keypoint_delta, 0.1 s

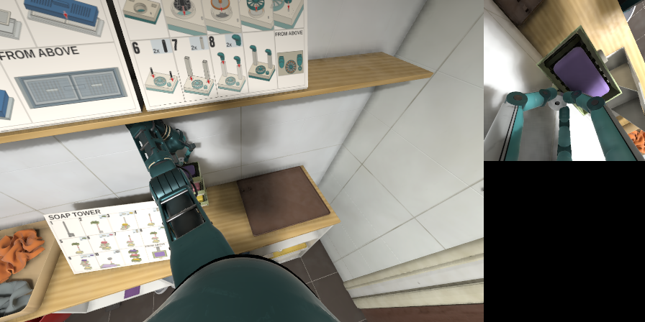R -265 561 493, 0 100 -2, -80 -1 -60, 18, tips 0 -22 151, 5 3 151, -20 11 152. Base. Head 1 49. Camera 1679, 0 75 66, 100 0 0

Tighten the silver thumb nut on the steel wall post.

R499499505504500503495500501t500528483i467481468m536479472 B500500500 E501500
